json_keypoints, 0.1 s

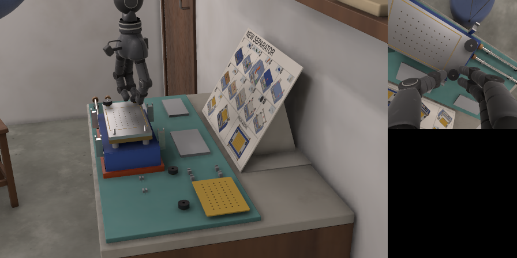R 653 120 135, 0 0 -100, -47 88 0, 25, tips 0 -24 176, 15 23 178, -15 23 178. Base. Camera 577 -1286 650, 15 90 -41, 98 -18 -2
{"arm": {"points": [653.1, 119.8, 255.4, 663.2, 99.8, 135.5, 642.2, 139.3, 135.4], "thumb": [0.0, -24.2, 176.3], "index": [15.2, 22.9, 178.2], "middle": [-15.2, 23.0, 178.1]}, "base": [0.0, 0.0, 0.000]}

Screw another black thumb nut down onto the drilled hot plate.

{"arm": {"points": [654.2, 120.0, 255.4, 671.7, 107.1, 135.3, 635.4, 133.4, 135.6], "thumb": [0.0, -24.3, 176.3], "index": [15.2, 22.6, 178.1], "middle": [-15.2, 23.1, 178.0]}}
